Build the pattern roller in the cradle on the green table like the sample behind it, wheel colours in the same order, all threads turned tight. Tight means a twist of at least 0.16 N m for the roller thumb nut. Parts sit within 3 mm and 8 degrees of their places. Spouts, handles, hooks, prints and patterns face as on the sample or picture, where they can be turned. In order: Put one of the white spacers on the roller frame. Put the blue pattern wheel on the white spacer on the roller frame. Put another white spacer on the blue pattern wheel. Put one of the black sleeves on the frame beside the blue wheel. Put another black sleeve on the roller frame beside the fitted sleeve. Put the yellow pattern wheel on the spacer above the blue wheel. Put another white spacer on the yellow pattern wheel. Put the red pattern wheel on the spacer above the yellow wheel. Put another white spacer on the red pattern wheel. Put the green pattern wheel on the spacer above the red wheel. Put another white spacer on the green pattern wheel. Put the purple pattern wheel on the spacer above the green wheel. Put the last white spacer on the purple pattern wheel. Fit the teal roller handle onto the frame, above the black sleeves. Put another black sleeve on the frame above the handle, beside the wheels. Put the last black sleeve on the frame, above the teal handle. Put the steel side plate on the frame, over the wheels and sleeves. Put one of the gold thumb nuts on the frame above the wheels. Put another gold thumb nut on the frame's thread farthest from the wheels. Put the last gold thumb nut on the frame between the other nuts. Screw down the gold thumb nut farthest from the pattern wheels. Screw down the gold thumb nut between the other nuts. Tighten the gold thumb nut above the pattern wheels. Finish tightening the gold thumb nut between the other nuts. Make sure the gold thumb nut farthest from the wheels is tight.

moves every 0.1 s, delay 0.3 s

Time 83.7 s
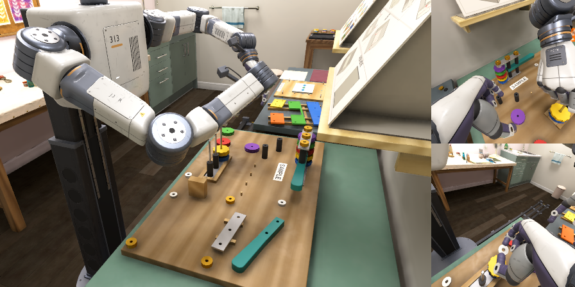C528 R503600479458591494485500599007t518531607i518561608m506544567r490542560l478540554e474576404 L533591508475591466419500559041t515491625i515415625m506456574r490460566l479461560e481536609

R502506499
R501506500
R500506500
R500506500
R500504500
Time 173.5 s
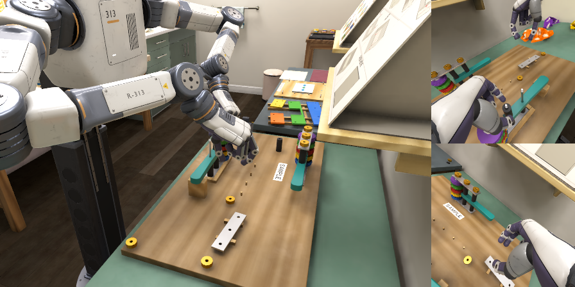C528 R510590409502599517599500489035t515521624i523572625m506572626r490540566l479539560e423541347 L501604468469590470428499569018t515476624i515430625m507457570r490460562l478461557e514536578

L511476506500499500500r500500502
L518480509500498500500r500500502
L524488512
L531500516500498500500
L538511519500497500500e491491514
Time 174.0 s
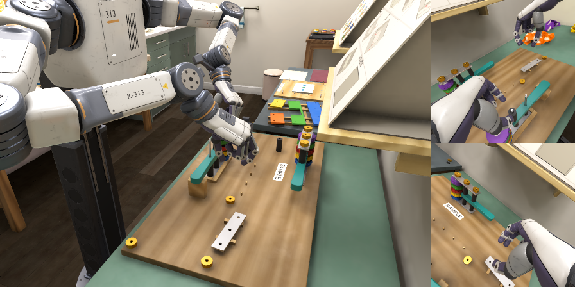C528 R510590409502599517599500489035t515521624i523572625m506572626r490540566l479539560e423541347 L504596469470590470427499569018t515476624i515430625m507456574r490460565l479461559e514531580

L542518521500497500500e493493510
R500500500 L545521522500497499500e496494505
L545521522500497499500
L545522523500497500500
L545522523500497500500
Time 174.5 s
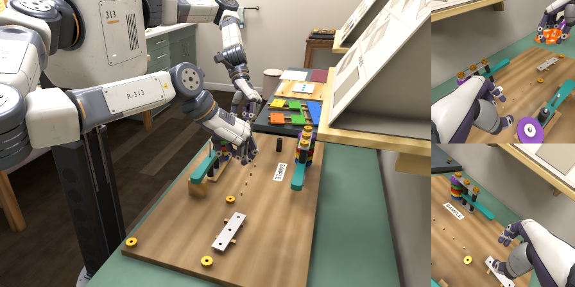C528 R510590409502599517599500489035t515521624i523572625m506572626r490540566l479539560e423541347 L520598477471590469425498566018t515476624i515430625m507456574r490460566l479461559e510526586

L545521522500497499500e506496493
L543520521500497499500e503504496
L540518520500497499500e501515497
L532516517e499518499
L522513512500499500500e499517499
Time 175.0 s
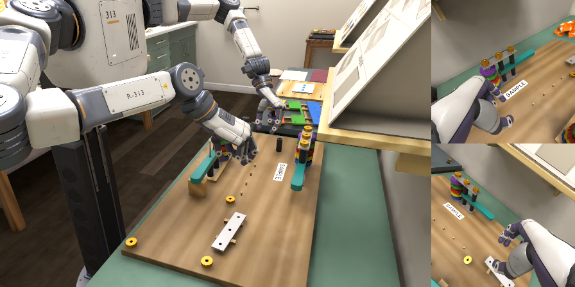C528 R510591409502599517599500489035t515521624i523572625m506572626r490540566l479539560e423541347 L545610490473591467421499562018t515476624i515430625m507456574r490460566l479461559e511522585

L513508507500499500500
hold
hold
hold
hold
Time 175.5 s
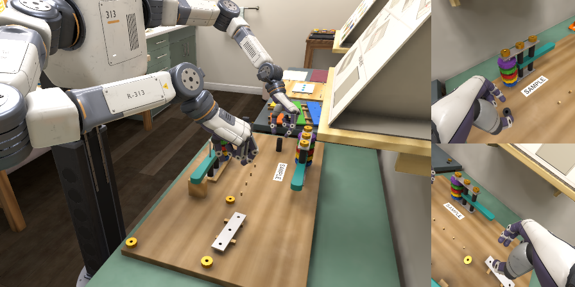C528 R510591409502599517599500489035t515521624i523572625m506572626r490540566l479539560e423541347 L557616496474590466419499559018t515476624i515430625m507456574r490460566l479461559e511529585

L500506501
L500513501
L500517501
L501516500
L501513500
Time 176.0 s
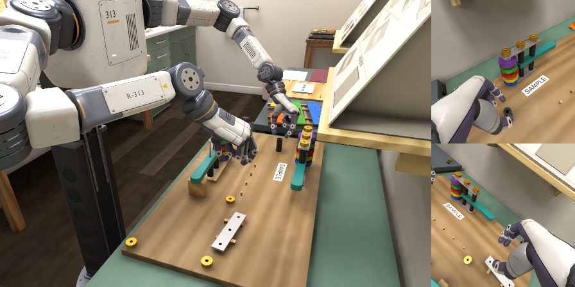C528 R510590409502599517599500489035t515521624i523572625m506572626r490540566l479539560e423541347 L557618497475591466419500559018t515476624i515430625m507456574r490460566l479461559e511530585

L500510500
hold
hold
hold
Lt500495500i500505500
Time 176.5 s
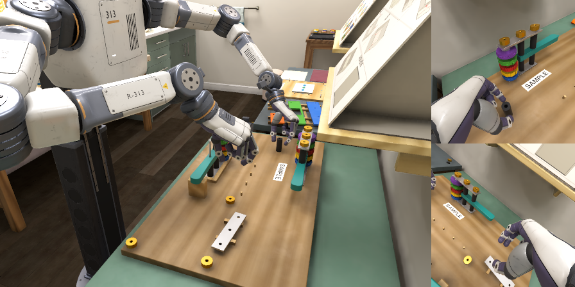C528 R510590409502599517599500489035t515521624i523572625m506572626r490540566l479539560e423541347 L557624497475591466419500559018t515476624i515430625m507456574r490460566l479461559e511535583

hold
Lt500495500i500505500
Lt500495500i501506500
Lt500496500
Lt500496500i501506500
Lt500498499i500502499
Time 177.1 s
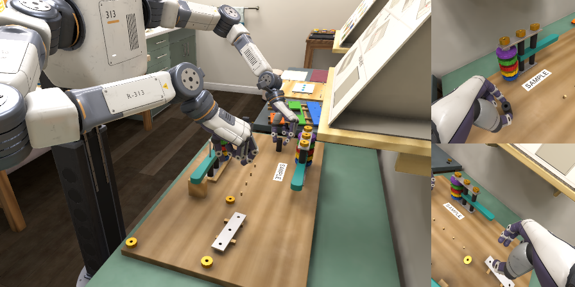C528 R510590409502599517599500489035t515521624i523572625m506572626r490540566l479539560e423541347 L557624497475591466419500559011t515472624i515435626m507456574r490460566l479461559e511535583

Lt500494498i500506498m500500499r500500499l500499499
Lt501490497i501510497m500500497r500500497l500500498
Lt501488497i502511497l501500497
Lm500500497r500500497l501499497
Li502511497m500500497r500500497l501499497
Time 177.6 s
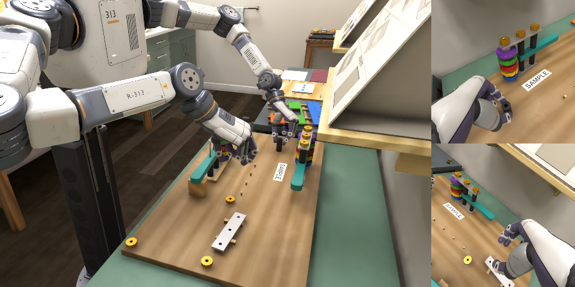C528 R510590409502599517599500489035t515521624i523572625m506572626r490540566l479539560e423541347 L557624497475591466419500559007t515469624i515439625m507456573r490460566l479461559e511535583

Li501511496m500500497r500500497
Lm500500497r500500497l500500498
hold
Lm500500497r500499497l500500498
R500498498500502500500t500496500i500504500m500504500 L500498500
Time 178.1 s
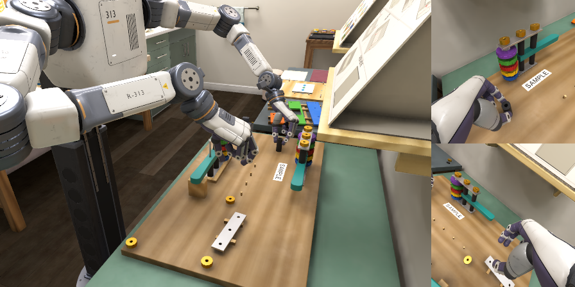C528 R510590409502599517599500489035t515521624i523572625m506572626r490540566l479539560e423541347 L557624497475591466419500559006t516468624i516440626m507456569r490460561l479460555e511535583

R499494493498505500500 L500495500
R498495489497507500500 L499490500t500488497m500500497r499499498l500499499
R498502487496509501500 L499484499
R498516486496510501500 L495478497
R498531485495510501500e500509503 L489476493500502500500m500499499r500498499l500499499e501480503
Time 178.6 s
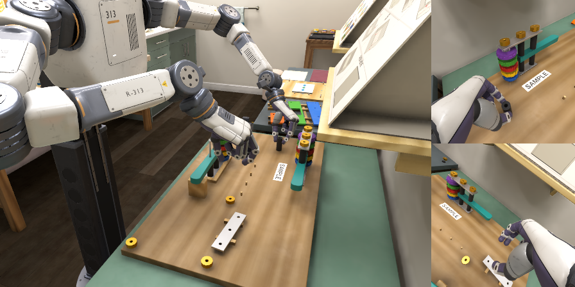C528 R510590408502599516599500486040t515519624i523574625m506575626r490540566l479539560e423541347 L557624497474591466419500559006t516468624i516440625m507456565r490459558l479460552e511534583

R498543484495510502500 L481476486500503500500e501481502
R498550483495511502500 L471477480500504500500e499488503
R498553483495511502500 L463478475500504500500e497497504
R498549484495511502500 L461479473500505500500
R498541487496509501500 L459479472500505500500
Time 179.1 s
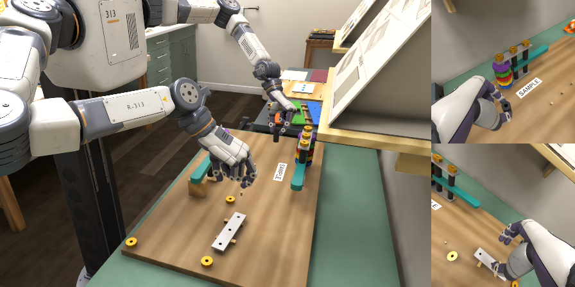C528 R509602400502600507595500468043t515518624i523575625m506576626r490540566l479539560e422544348 L552612493474591467421500561006t515468625i516440625m507455563r490457556l478458551e511527585

R499530491497506501500 L459479472500505500500
R499518495498504501500 L459479472500505501500
R500508497499502500500 L459478472500505501500
R500502499 L459478472500505500500
L459479473500505500500e512499483
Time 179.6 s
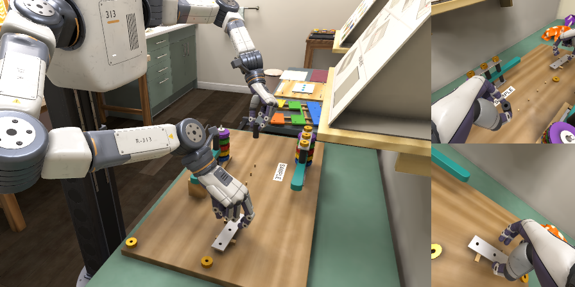C528 R508623393500600500589500454043t515518624i523575625m506576626r490540566l479539560e423554352 L531602479472591469426500568006t515468625i516440625m507455563r490457556l478458551e510527586

L459479472500506501500e514500481
L460479473500506501500e515500476
L463484475500505500500e515502475
L468491478499504500500
L474497482499503500500
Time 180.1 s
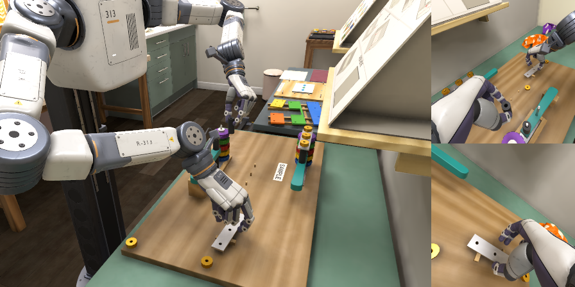C528 R508624392500600500588500453043t515518624i523575625m506576626r490540566l479539560e423555352 L511590465468591472433499574006t515468625i516440625m507455563r490457556l478458551e515528579

L481503487500502500500
L488505492
L495504497500501500500
hold
hold
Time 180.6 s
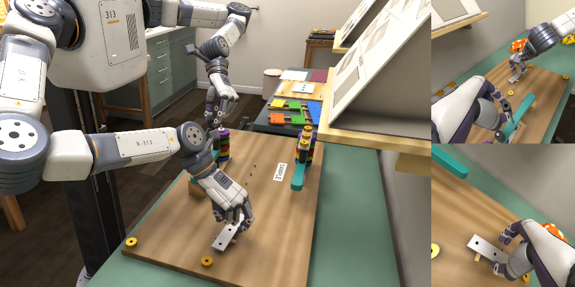C528 R508624392500600500588500453043t515518624i523575625m506576626r490540566l479539560e424555352 L497588456467591474437500578006t515468625i516440625m507455563r490457556l478458551e521531567

hold
L502502501498500501500
L502504502497500502500
L502506502
L500506501
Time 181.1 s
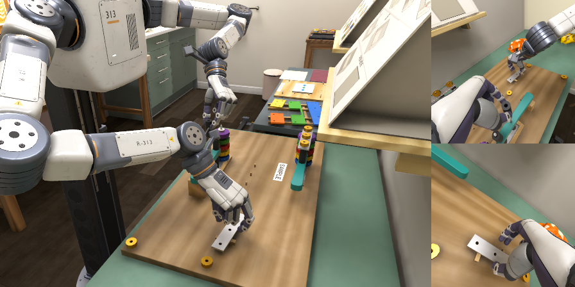C528 R508624392500600500588500453043t515518624i523575625m506576626r490540566l479539560e424555352 L496589455467591474438500578006t515468625i516440625m507455563r490457556l478458551e521532566

L500506500
L500506500
L500504500
hold
hold
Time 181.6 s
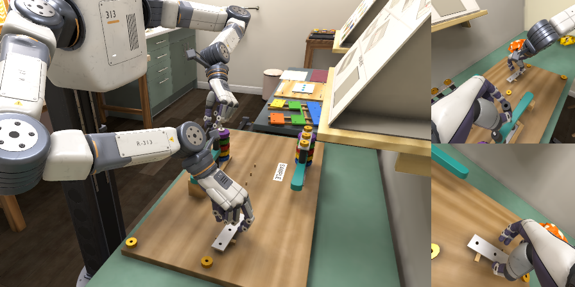C528 R508624392500600500588500453043t515518624i523575625m506576626r490540566l479539560e423555352 L497591456465589472438501578006t515468625i516440625m507455563r490457556l478458551e520534568

hold
R500505500 L500510500
R500509500 L500521500
R500513500 L500529500
R500513500 L500529500e497516497
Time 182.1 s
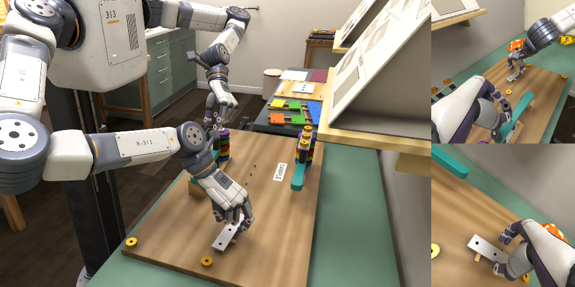C528 R508624392500600500588500453043t515518624i523575625m506576626r490540566l479539560e423555352 L497592456466589472438501578006t515468625i516440625m507455563r490457556l478458551e520535568

R500511500 L500524500e498511497
R500507500 L500515500e498508498
L500507500
hold
R500500500
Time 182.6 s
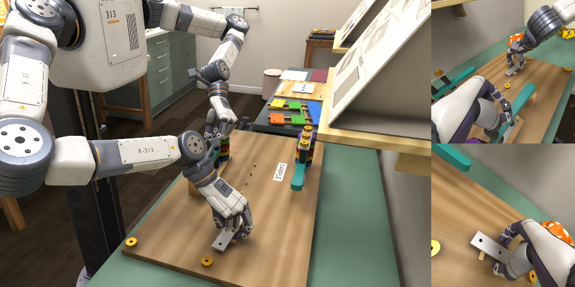C528 R508630392500600500588500453043t515518624i523575625m506576626r490540566l479539560e424557353 L497605456465589472438501578006t515468625i516440625m507455563r490457556l478458551e519542567

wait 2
Rt500506500i500495500m500494500 Lt500494498i501505498
Lt499500500i500501500
Rm500494500 Lt500502500i500498500
Rt500504500i500495500m500494500 Lt500504500i500496500
Rt500504500m500494500 Lt500505500i499494500m500500502r500501502l500501501
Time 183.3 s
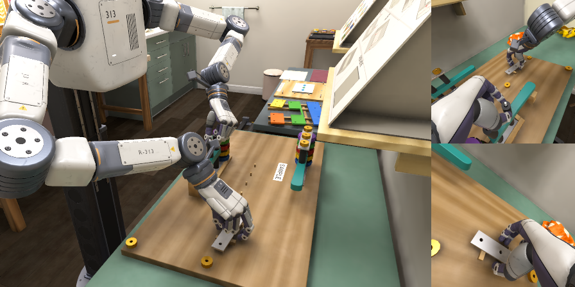C528 R508630392500600500588500453041t515518624i523575625m506575626r490540566l479539560e424558354 L497606456465589472438501578006t515468625i516439625m507455563r490457556l478458551e518543567

Rt500504500i500495500m500494500 Lm500503504r500503503l501503503
Rt500499500i500495500m500500499 Lt500502500i500497500m499500505r500502506l501502505
Rt501504499i500499499m500497498 Lm500502505r500501504
Rt501510498i500498499m500495498r500500498l500500498 Lm500500507l500500502
Rt502517496i499496499m500493498r500500497 Lm500500505r500500502l500499503
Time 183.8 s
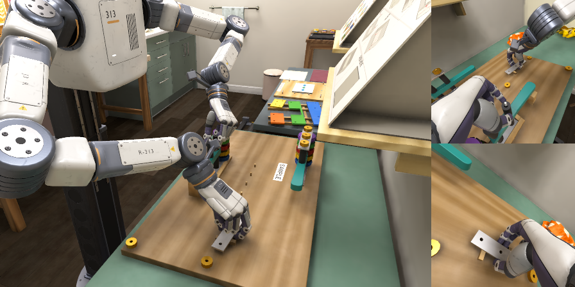C528 R508630392500600500588500453028t515524625i524568625m506567626r490540566l479539560e424558354 L497606456465589472438501578014t515473625i515433625m507456564r490458557l478460552e518543567

Ri499494499m500492498l501500497 Lm499499504r500500502
Rr500500497l501501497 Lr500500502
Ri499493498r500500497 Lm500500502r500500502l500500501
Rl501500498 Lr500500502
Rt500514496m499492497r500500497l500500498 Lr500500502l500501501
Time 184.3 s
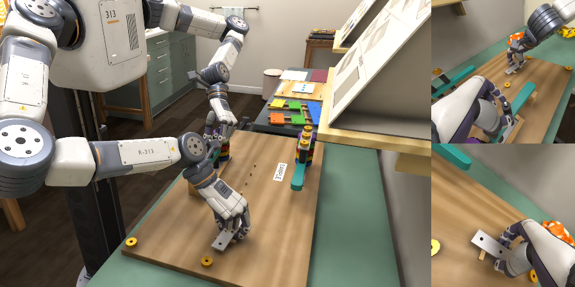C528 R508630392500600500588500453027t515525624i524567625m507567626r490540564l479539558e424558354 L497606456465589472438501578015t515474625i515432625m507457572r490459562l478460557e518543567

hold
R500497500r500501497l500500498
R500493500 Ll501500501
R500487500t501515497l500501498
R500484500e501490495
R500487500r499501499
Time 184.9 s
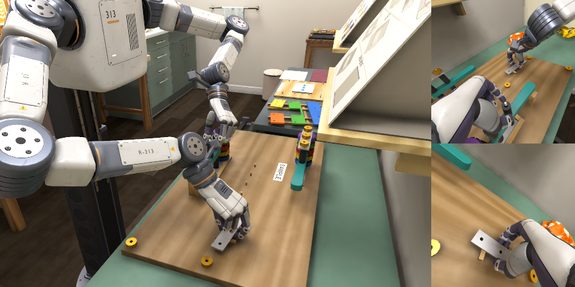C528 R508630392500600500588500453026t515525624i523566625m506566626r490540559l479540554e424557354 L497606456465589472438501578015t515474625i515432625m506457574r490459566l478461559e518543567

hold
hold
Rt500515496r500501499l500501499
hold
R500495502 L500495500
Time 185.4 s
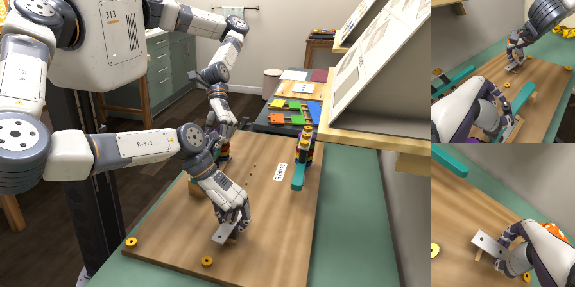C528 R508625392500600500588500453026t515525624i523566625m506566626r490541557l478541552e424554352 L497606456465589472438501578015t515474625i515432625m506457574r490459566l479461560e518543567

R500487504 L500487500
R499479510500499500500 L500479503
R498476519 L501473507
R497475531500498500500 L504473513
R496474542500498500500 L507478521
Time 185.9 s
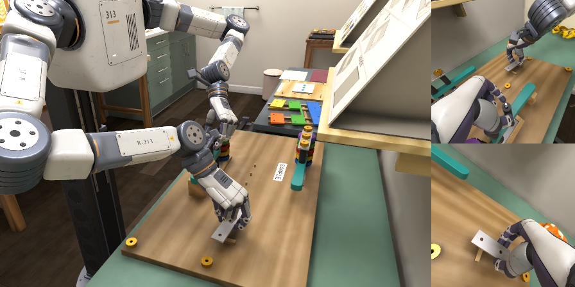C528 R508623393500600500588500453026t514525624i523566625m506566626r490542556l478542551e424554352 L497604456465589472438501578015t515474625i515432625m506457574r490459566l479461560e519542567

R495474548500497501500e527505512 L509486532e485476532
R495474550e532505515 L512492542501500500500
R496475549500498500500e534505518 L514494547
R495475550500497500500e536507522 L515495550
R495475550500497500500e538506526 L515495551501500499500
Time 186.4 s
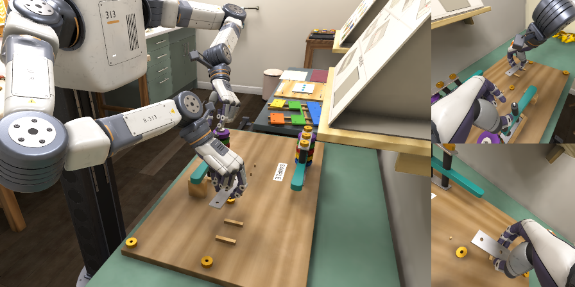C528 R507612407500600500590500455026t514525624i523566625m506566626r490542556l478542551e432555355 L499593462466590472438501578015t515474625i515432625m506457574r490459566l479461560e515532577

R495475549500497500500e539505530 L515496550
R496475549e540504534 L515496550
R495474549500497501500 L516496551
R495476547e539496538 L514496548
R495479545500497500500e539484535 L513498544501501500500
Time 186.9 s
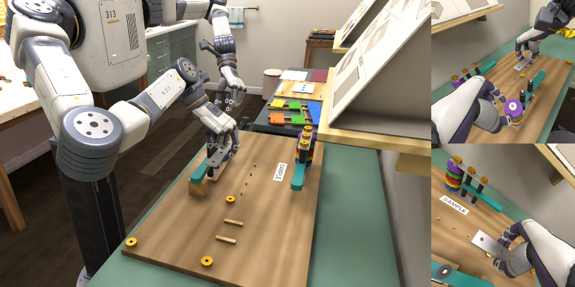C528 R504598434500600500592500460026t514525624i523566625m506566626r490542556l478542551e450558367 L507590489467590473437500578015t515474625i515432625m506457574r490459566l479461560e496522600

R497487541e537476531 L510502534
R497497535500498500500e530475527 L507506524
R498510528e523478521 L504506514
R498520520e515484515
R499527512e506498509
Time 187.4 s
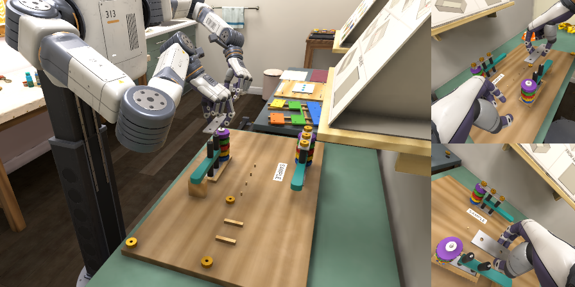C528 R501587458501600500593499464026t514525624i523566625m506566626r490542556l478542551e469553385 L513589512467590473437500578015t515474625i515432625m506457574r490459566l479461560e475522612

R499526505500499500500e499507504 L500500499
R499518501e498506501
R500502500
R500493500
hold
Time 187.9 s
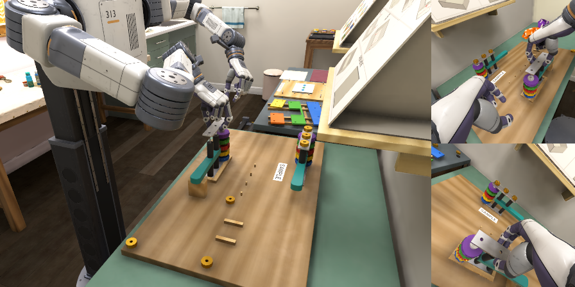C528 R500595467500600500594500465026t514525624i523566625m506566626r490542556l478542551e476549393 L514590516466590474438500578015t515474625i515432625m506457574r490459566l479461560e472522612

hold
R500499500
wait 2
R501503501500500501500
R501505501499499501500
R500506501
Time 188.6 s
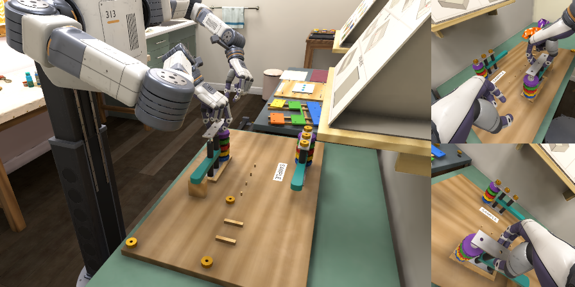C528 R500596467500600500594500466026t514525624i523566625m506566626r490542556l478542551e476548392 L514591516466590474438500578015t515474625i515432625m506457574r490459566l479461560e472522612

R500505500
R500506500
R500506500
R500504500
hold
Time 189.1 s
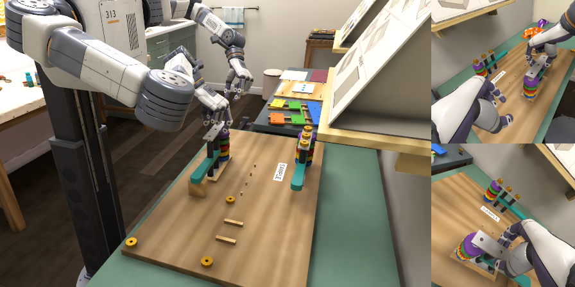C528 R500599467499600499594500466026t514525624i523566625m506566626r490542556l478542551e476549393 L514591516466590474438500578015t515474625i515432625m506457574r490459566l479461560e472522612

hold
hold
R500501500
R500503500
R499504499
R499503499
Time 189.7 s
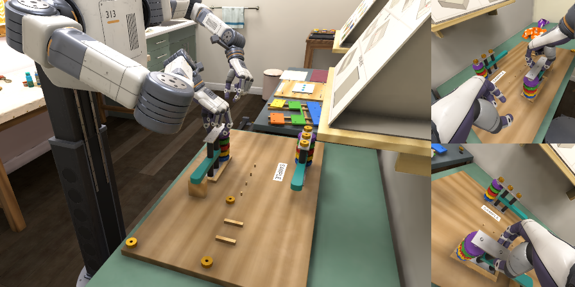C528 R501600467499600499594500466026t514525624i523566625m506566626r490542556l478542551e475550393 L514591516466590474438500578015t515474625i515432625m506457574r490459566l479461560e472522612

R500503500
R501502502
R500502501
hold
hold
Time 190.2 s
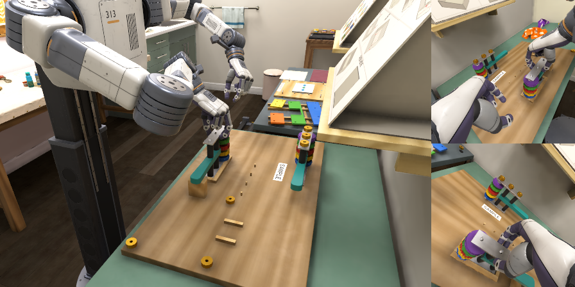C528 R500602467499600499594500466026t514525624i523566625m506566626r490542556l478542551e475551393 L514591516466590474438500578015t515474625i515432625m506457574r490459566l479461560e472522612

hold
Rt501508498i500497499m500496499
Rt500499500i500499500m500499500
R500501500t500498500i500502500m500502500
Rt500496500i500504500m500504500
Rt500495500i500507500m500509500r500499502l500499501
Rm500507500r500497503l501497503
Rt501498500r500499506l501498505
Rt501500500m500500499r500499504
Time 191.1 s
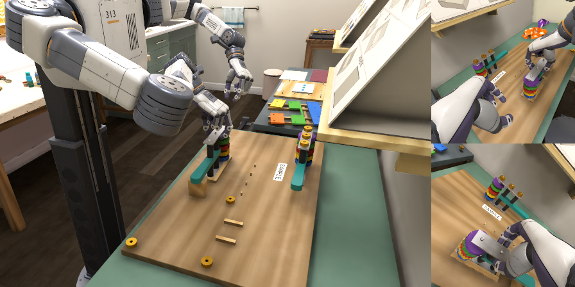C528 R500603467499600499594500466031t514522624i523568625m506568626r490542556l478542551e475551393 L514591516466590474438500578015t515474625i515432625m506457574r490459566l479461560e472522612

R500495499r500500503l500500502
R500486498r500500502l500501503
R502479493500498500500r500500502
R503476486500495500500r500500502e498481482
R505481477500493500500r500500502l500500502e492479471
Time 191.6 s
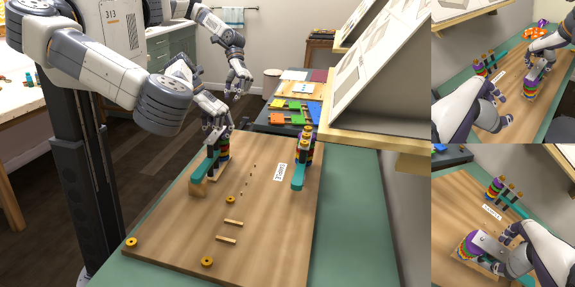C528 R500603467499600499594500466040t515519624i523574625m506574625r490540561l479539555e475551393 L514591516466590474438500578015t515474625i515432625m506457574r490459566l479461560e472522612

R506491469500490500500r500500502e483481462
R508502461501488500500r500500502e471486452
R509511453501485500500l501499501e461486448
R509521453501485500500
R508529458500487499500
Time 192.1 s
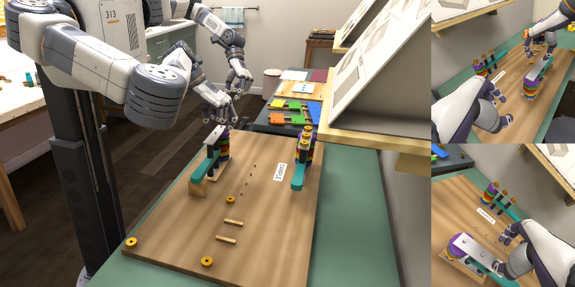C528 R502593459499600499597500475040t515519624i523574625m506574625r490540565l478540559e472543382 L514591516466590474438500578015t515474625i515432625m506457574r490459566l479461560e472522612

R507537464500488499500
R507542467501489500500
R507543469501490500500e474506485
R506541471501491500500e480504489
R505534476500493500500
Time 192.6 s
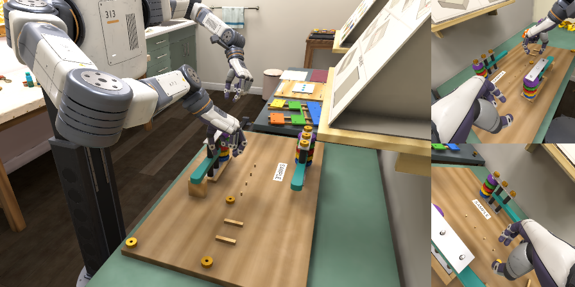C528 R507605437500600499600500499040t515519624i523574625m506574625r490540566l479539560e453541361 L514590516467590474438500578015t515474625i515432625m506457574r490459566l479461560e472522612

R503525483500495499500
R502514491500497499500
R501507496
hold
R500500500
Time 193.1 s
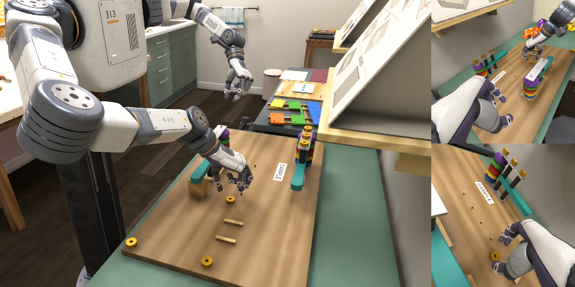C528 R510623424500600500599500514040t515519624i523574625m506574625r490540566l479539560e443543356 L514591516466590474438500578015t515474625i515432625m506457574r490459566l479461560e472522612

hold
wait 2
R500504501t500503500i500499500
R500509501t500508499i500497500m500497500r500500498l500500498
R500513501t500503500i500499500m500499500r500501500l500500499
R500513500t500507499i500497500m500496500r500500499l500500499
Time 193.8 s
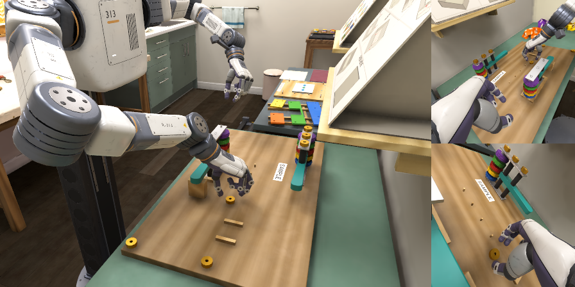C528 R510625423500600500599500515040t515519624i523574625m506574625r490540566l479539560e442544355 L514591516467590474438500578015t515474625i515432625m506457574r490459566l479461560e472522612

R500510500t500501500i500499500m500500501r500500501l500500501
R500507499t500506499i500497499m500497499r500500499l500500499
R500504500t500496501i501500500m500501500r500500501l500500501
Ri500501500
Rm500501501
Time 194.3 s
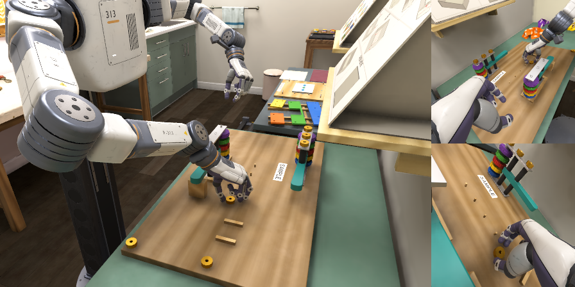C528 R510630423500600500599500515030t515526624i523571625m506571625r490540565l479539559e442547357 L514591516466590474438500578015t515474625i515432625m506457574r490459566l479461560e472522612

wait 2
Rt500505500i500496500m500495500
Rt500506500
Rm500495500
Rt500505500i500496501m500495500
Rt500505500m500495500
